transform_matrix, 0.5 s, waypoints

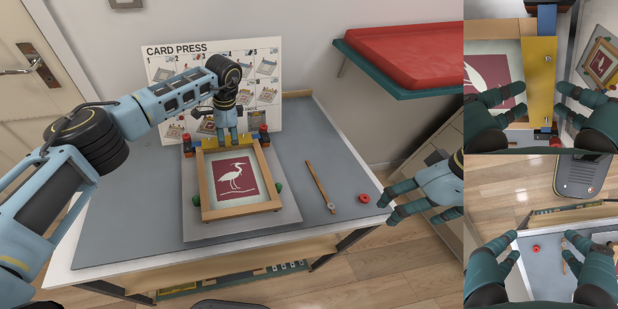R 336 -325 152, 0 1 -100, -13 99 1, 70, tips 19 -43 131, 19 43 131, -19 43 131, -19 -43 131. L 577 64 66, -1 -1 -100, 97 24 -1, 38, tips 19 27 112, 19 -27 111, -19 -27 112, -19 28 112. Base. Head 5 50. Camera 131 5 534, 64 6 -77, 9 -100 0
right matrix: -0.992 -0.128 -0.004 0.336 -0.128 0.992 0.005 -0.325 0.004 0.006 -1.000 0.152; gripper: 0.070; thumb: 0.019 -0.043 0.131; index: 0.019 0.043 0.131; middle: -0.019 0.043 0.131; ring: -0.019 -0.043 0.131
left matrix: -0.236 0.972 -0.013 0.577 0.972 0.236 -0.009 0.064 -0.005 -0.015 -1.000 0.066; gripper: 0.038; thumb: 0.019 0.027 0.112; index: 0.019 -0.027 0.111; middle: -0.019 -0.027 0.112; ring: -0.019 0.028 0.112
base: 0.000 0.000 0.000
head: 0.090 0.872

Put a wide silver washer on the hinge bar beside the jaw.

right matrix: -0.992 -0.128 -0.005 0.336 -0.128 0.992 0.005 -0.325 0.004 0.006 -1.000 0.152
left matrix: 0.558 0.830 -0.013 0.573 0.830 -0.558 -0.007 0.178 -0.013 -0.007 -1.000 0.091; gripper: 0.037; thumb: 0.019 0.027 0.111; index: 0.019 -0.028 0.111; ring: -0.019 0.028 0.111
